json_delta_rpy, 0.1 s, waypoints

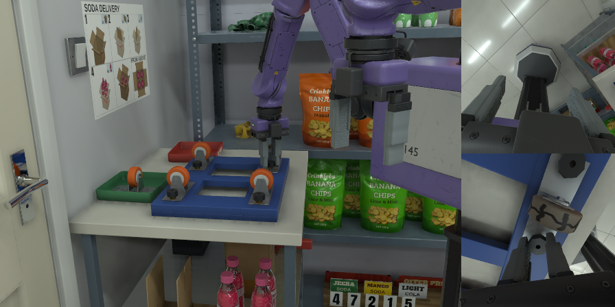R 153 -512 64, 0 0 -100, -99 15 0, 25. L 356 47 265, 0 0 -100, 0 -100 0, 94. Base. Camera 822 514 447, -45 -85 -28, -88 48 -3

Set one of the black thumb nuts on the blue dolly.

{"right": {"position": {"x": 1.5, "y": 0.6, "z": 7.9}, "rotation": {"roll": 0.0, "pitch": 0.0, "yaw": -16.0}, "grip": 0.00}, "left": {"position": {"x": -0.2, "y": 0.1, "z": 0.0}}, "base": {"forward": 1.3, "left": 0.0, "turn_left": -0.1}}
